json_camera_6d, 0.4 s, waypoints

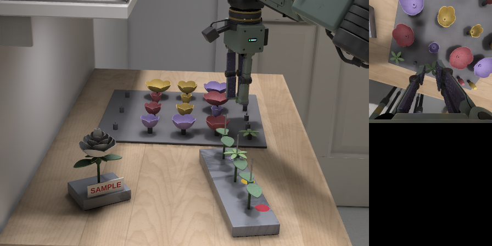R 114 -63 1261, -3 93 37, -32 -36 88, 24. Base. Camera 1327, 3 -93 -37
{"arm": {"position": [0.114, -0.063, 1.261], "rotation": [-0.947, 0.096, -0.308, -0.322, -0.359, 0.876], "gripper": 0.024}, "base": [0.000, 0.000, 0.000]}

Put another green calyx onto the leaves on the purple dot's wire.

{"arm": {"position": [0.101, -0.084, 1.177], "rotation": [-0.963, 0.081, -0.257, -0.268, -0.364, 0.892], "gripper": 0.022}, "base": [0.000, 0.000, 0.000]}
